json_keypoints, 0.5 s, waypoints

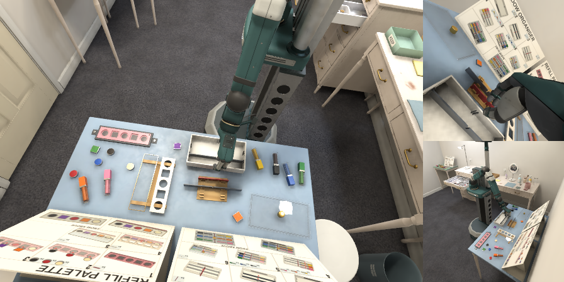R 146 620 878, 20 9 -97, -11 99 7, 14, tips 15 32 124, 22 61 126, 4 61 125. Base. Camera 174 934 1599, 2 -48 -88, -98 -19 9
{"arm": {"points": [121.7, 608.6, 994.6, 147.9, 602.8, 876.5, 144.2, 636.3, 878.8], "thumb": [15.3, 32.2, 124.4], "index": [21.5, 60.8, 125.8], "middle": [4.3, 61.1, 125.3]}, "base": [0.0, 0.0, 0.000]}

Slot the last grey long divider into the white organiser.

{"arm": {"points": [121.3, 698.3, 1015.6, 143.8, 683.8, 897.4, 140.2, 717.3, 897.4], "thumb": [15.4, 32.6, 124.3], "index": [21.5, 61.7, 125.8], "middle": [4.3, 60.9, 125.5]}}
